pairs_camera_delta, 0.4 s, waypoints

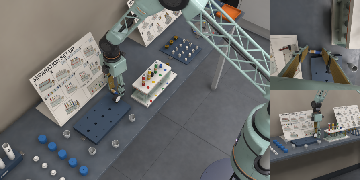R -103 -5 1871, 4 66 75, 67 54 -51, 66. Camera 1492, 1 -62 -78

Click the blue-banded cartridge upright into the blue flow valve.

position x=+0 y=-7 z=-8 rotation rx=+0.0 ry=+0.2 rz=+0.3 grip=-4
